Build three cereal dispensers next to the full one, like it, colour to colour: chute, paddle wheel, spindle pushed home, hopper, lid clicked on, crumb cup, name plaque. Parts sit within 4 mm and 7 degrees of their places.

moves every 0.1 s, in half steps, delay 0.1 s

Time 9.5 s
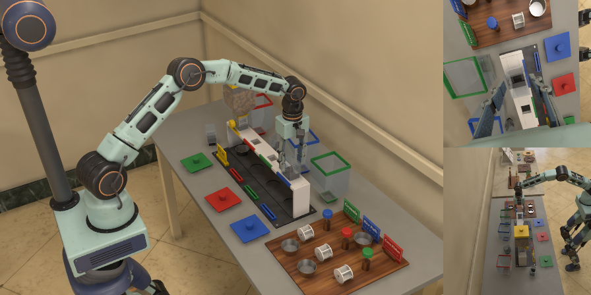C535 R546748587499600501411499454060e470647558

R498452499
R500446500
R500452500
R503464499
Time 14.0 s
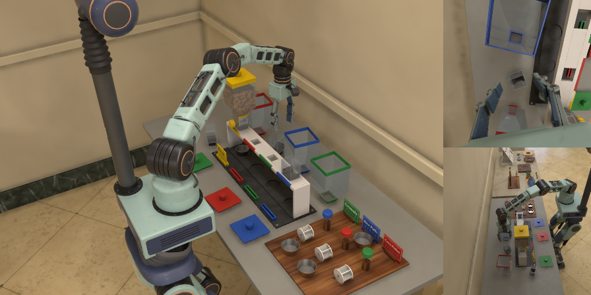C535 R543760665499600499431499428082e493663600

R483542520
R493520510
R498506504
hold
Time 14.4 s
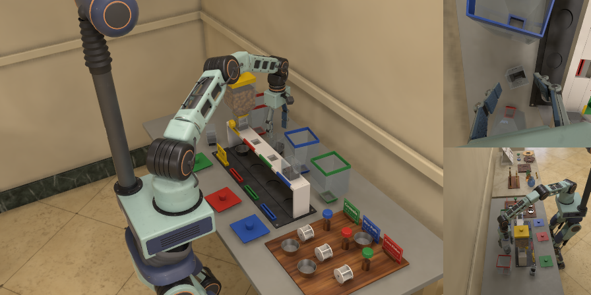C535 R540768669499600500432500427083e493667602

hold
R501512498500494500500
R501524498502490501500
R501534498502490501500
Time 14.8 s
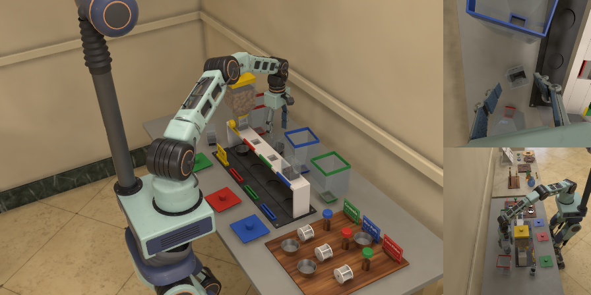C535 R540770669499600501435500424082e493668602

R501536498500494500500
R498534499
R500528500
R500518500
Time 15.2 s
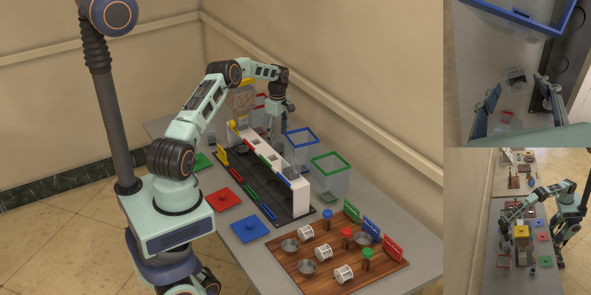C535 R540777668499600501437500423083e494672602

hold
hold
R500498500500500500467
hold
hold
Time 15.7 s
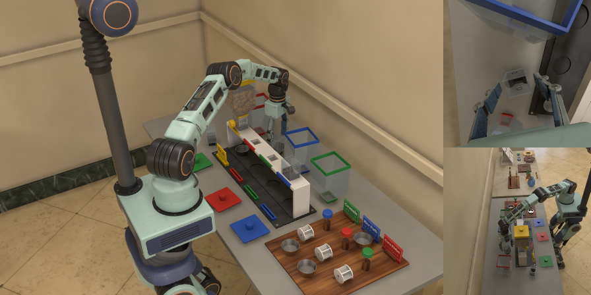C535 R540778668499600501437500423081e494673602

hold
hold
hold
hold
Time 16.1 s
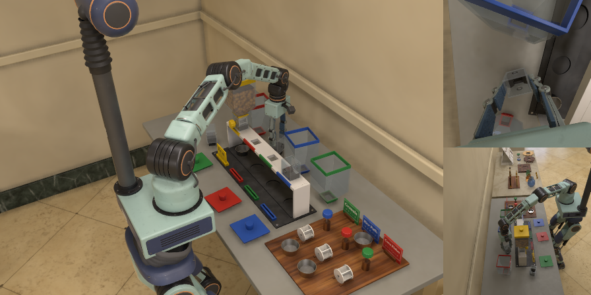C535 R540778668499600501437500423055e494673602

hold
R501476498
R500450496500498500500
R497420492500496500500
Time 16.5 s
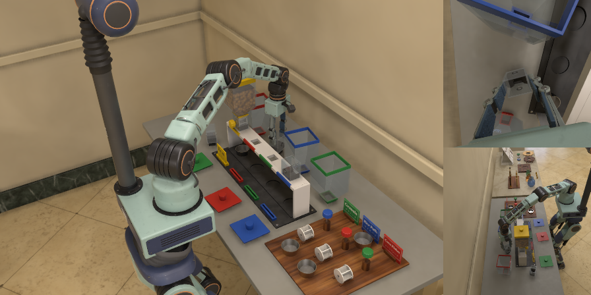C535 R541773668499600501437500422055e494669602

R496406486498494499500
R495396484498492499500
R495394484498492499500
R497394480498490499500
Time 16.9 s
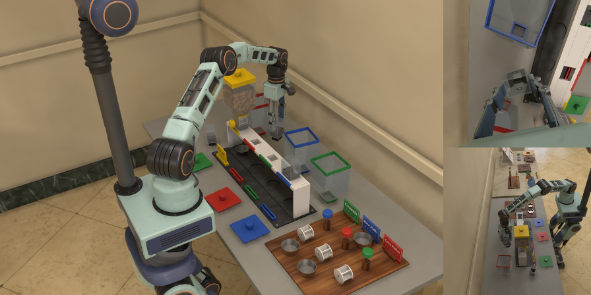C535 R540751665500600501442501419055e490654597

R495402475498486499500
R492416460496480498500
R488432446496472495500
R485456438496468495500
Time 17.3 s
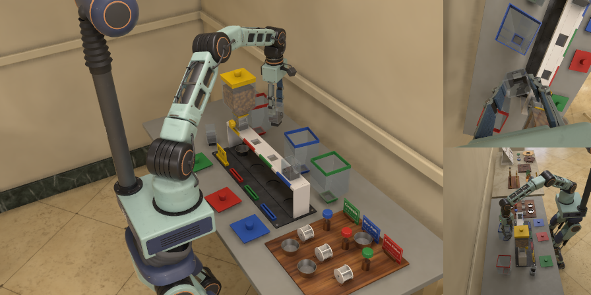C535 R538732656502600500455501411055e486639588

R485476438495466497500
R486492441493464496500
R487502443493464496500
R487508443495464497500
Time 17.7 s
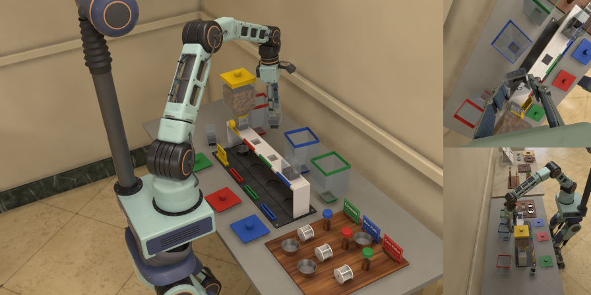C535 R535729643506600497481498402055e481628579

R487508443496466495500
R488508446496466495500
R487510448493464496500
R489510449493464496500
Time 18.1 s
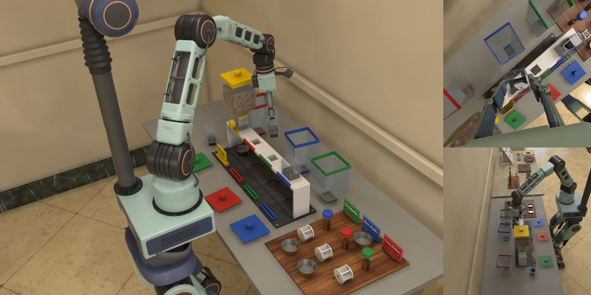C535 R532731631511599496508495400055e478621571

R488508451493466496500
R488508451493466496500
R488510453493466496500
R492512460495470497500
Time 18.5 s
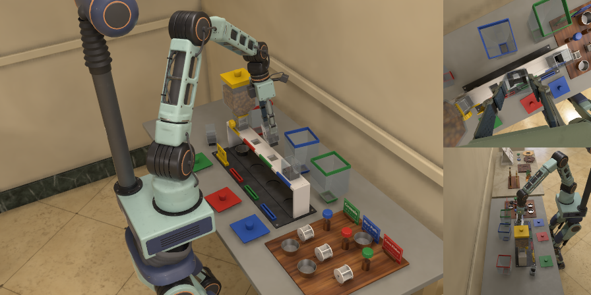C535 R529734620515599495533490406055e475617565

R493516467496476495500
R497528480496486498500e493500505
R498536495e500510518
R499524502
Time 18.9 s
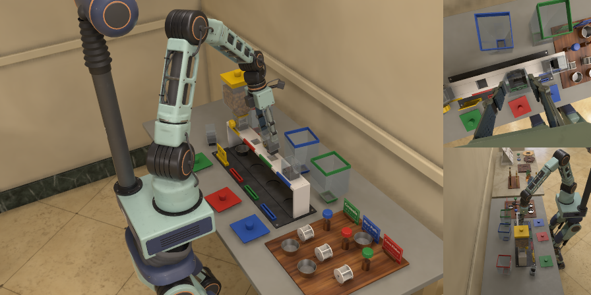C535 R528739616518598495544487411055e474616564

R500508500
hold
hold
R500506500
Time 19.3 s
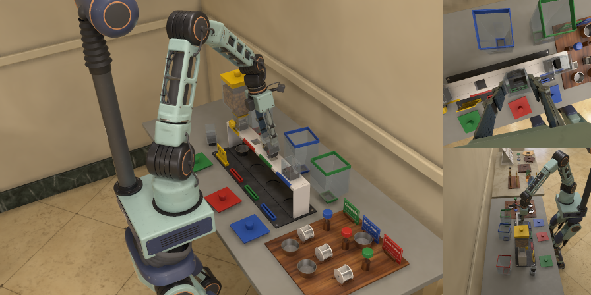C535 R528740616518598495544487411055e474617565

R502514501500502500500
R502514501
R500508500
R496504500
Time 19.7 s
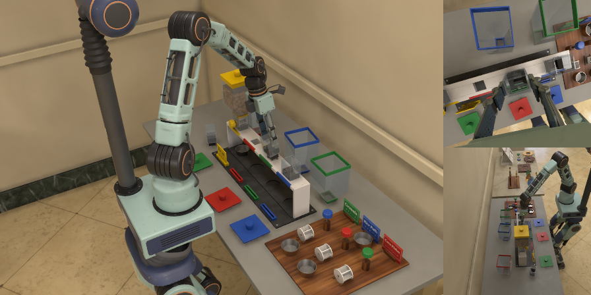C535 R529743616517598494543487411055e475618566

R492502503
R494502503
R497502501
R503504499501500507500
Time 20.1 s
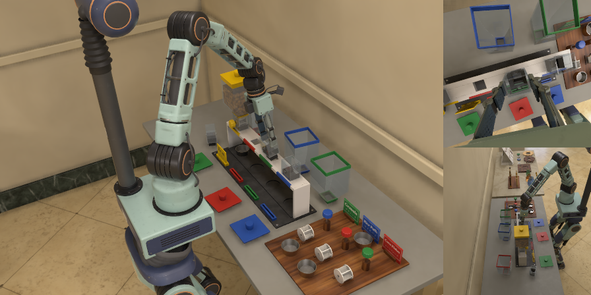C535 R528743616518598494543487411055e474618567

R507506499503500511500
R508506497502500513500
R505504498503500511500
R506506497503500511500
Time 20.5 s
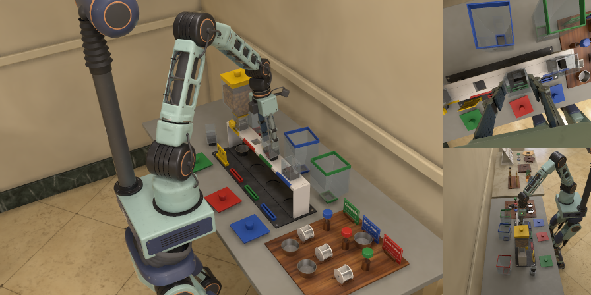C535 R530744616510599496544492410055e480619566

R508508497503500511500
R508510497502500513500
R508510497503500511500
R505514498503500508500
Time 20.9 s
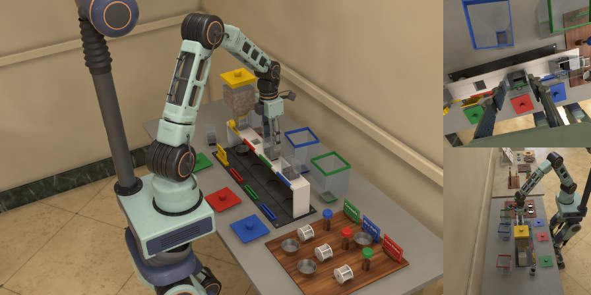C535 R532747615501600499545499410055e485621566

R503516499
R503512499
hold
hold
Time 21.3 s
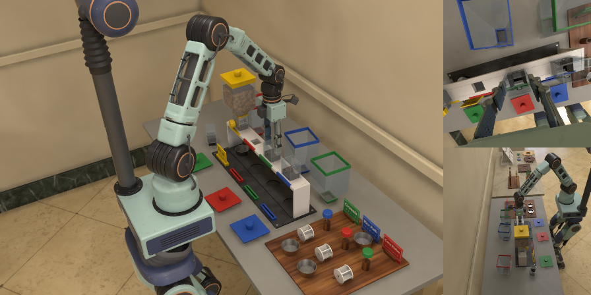C535 R532749615499600499544500410055e487622567

hold
R500500500500500500515
hold
hold
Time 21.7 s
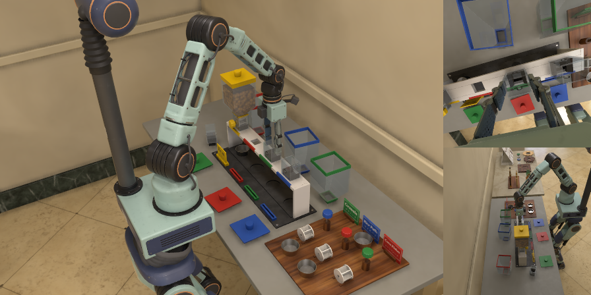C535 R532749615499600499544500410063e487622567

hold
R500496500
R500476500
R495454502
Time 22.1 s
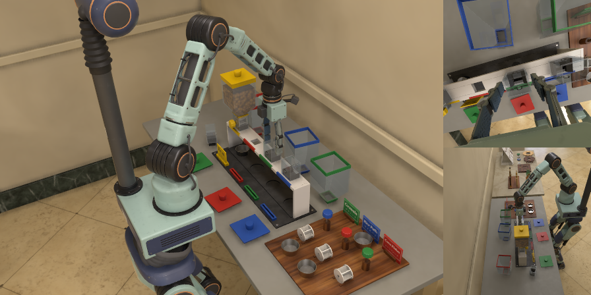C535 R532747615499600499544500410070e486621566

R470452505
R443464510498502499500
R418488518498506499500
R403508526498506499500
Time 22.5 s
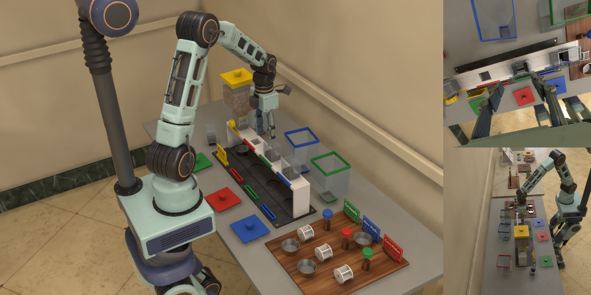C535 R521739617500600499543499410070e479616562

R400520535500506500500
R404522545500508500500
R408526551500508500500
R409528556500508500505
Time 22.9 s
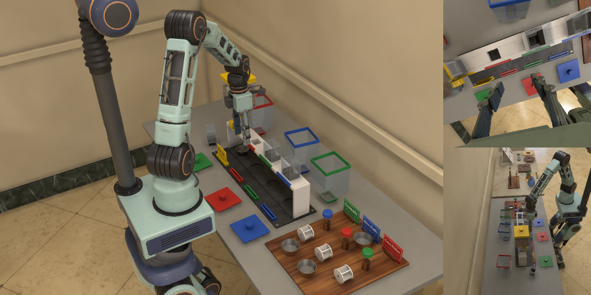C535 R499744627501600499538498407070e471617567

R416530560500508500500
R422530567502508501500
R428530573502510501500
R434530578502510501500
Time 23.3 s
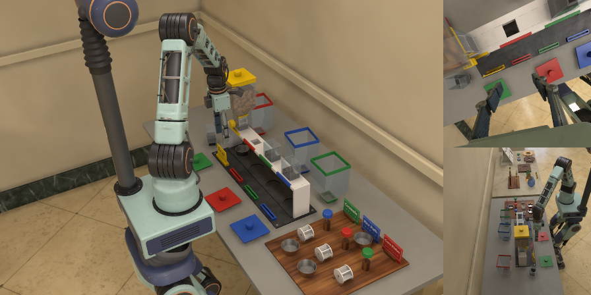C535 R482751641501600498531498405075e465623578

R440532584502510501500
R448532590502510501500
R460532594503510499500
R468532599503510499500
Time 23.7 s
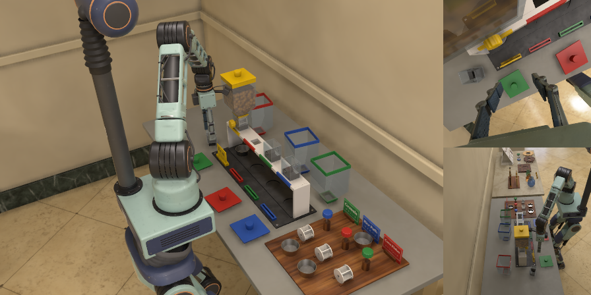C535 R470758660501600498524498403075e460636592

R479532600504512502500
R490530601504512502507
R504528599504510502500
R513526595504508502500
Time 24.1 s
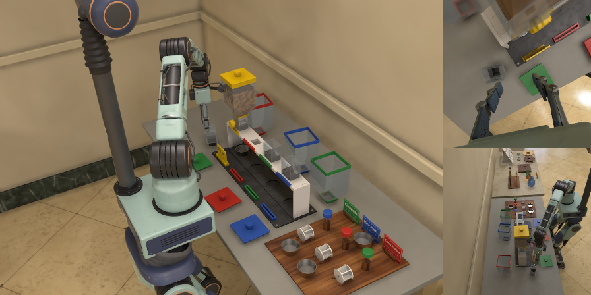C535 R467764682500600499515499401082e459655605

R518520577504506502500
R516514556502506501500
R510506528
R506502510
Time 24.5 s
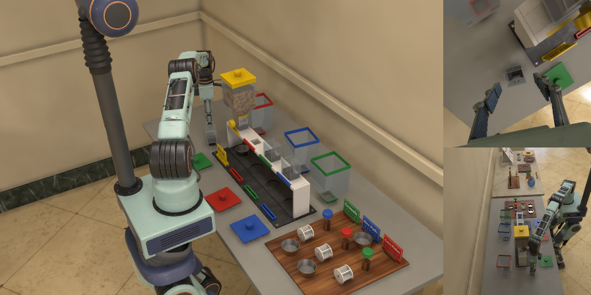C535 R470768694499600499511499401082e462673611

hold
hold
R502512501503500499500
R502526501
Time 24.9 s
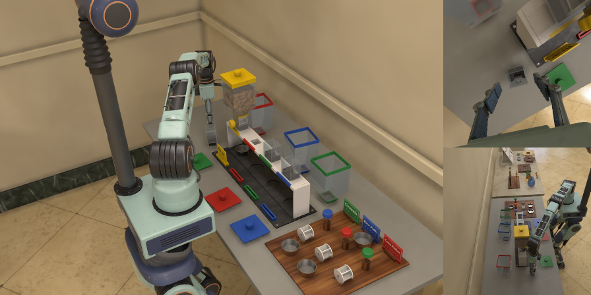C535 R470769695499600500511500401082e462673611

R501534498
R502536501502498501500
R500532500
R500526500
